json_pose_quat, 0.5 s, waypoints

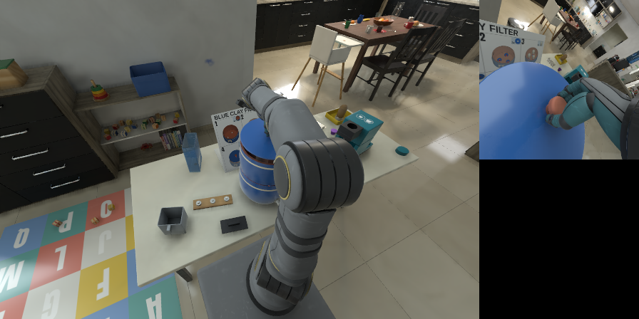R 441 -204 344, 0 0 -100, 27 -96 0, 21, tips 12 20 104, 17 56 105, 3 53 105. Base. Head -25 48. Camera 12 125 780, 61 -28 -74, -42 -91 0
{"arm": {"position": [0.441, -0.204, 0.344], "rotation": [0.001, -0.991, -0.135, 0.000], "gripper": 0.021, "thumb": [0.012, 0.020, 0.104], "index": [0.017, 0.056, 0.105], "middle": [0.003, 0.053, 0.105]}, "base": [0.000, 0.000, 0.000], "head": [-0.436, 0.838]}

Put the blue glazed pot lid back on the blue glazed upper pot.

{"arm": {"position": [0.439, -0.204, 0.332], "gripper": 0.007, "thumb": [0.014, 0.039, 0.099], "index": [0.017, 0.044, 0.101], "middle": [0.004, 0.047, 0.102]}}
